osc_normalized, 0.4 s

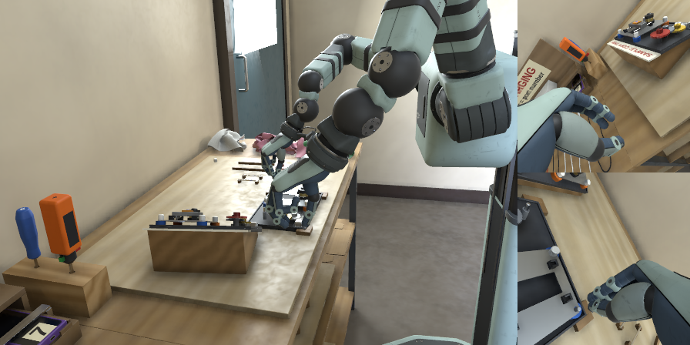R 495 -124 78, 0 0 -100, 96 28 0, 0, tips 13 35 105, 20 41 105, 5 41 105, -8 35 53. L 366 399 202, -1 -1 -100, -100 0 1, 20, tips 12 -23 104, 20 -56 106, 5 -55 105, -8 -34 55. Base. Camera 275 1045 527, 21 -91 -35, -98 -20 -6

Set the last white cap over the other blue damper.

[0.001, -0.002, -0.001, 0.000, 0.000, 0.000, 1.00, 0.000, 0.000, 0.000, 0.000, 0.000, 0.000, 0.000, 0.000, 0.000, 0.000, 0.000, 0.000, 0.001, -0.002, 0.000, 0.000, 0.000, 0.000, 0.50, 0.000, 0.000, 0.000, 0.000, 0.000, 0.000, 0.000, 0.000, 0.000, 0.000, 0.000, 0.000, 0.081, -0.403, 0.313]
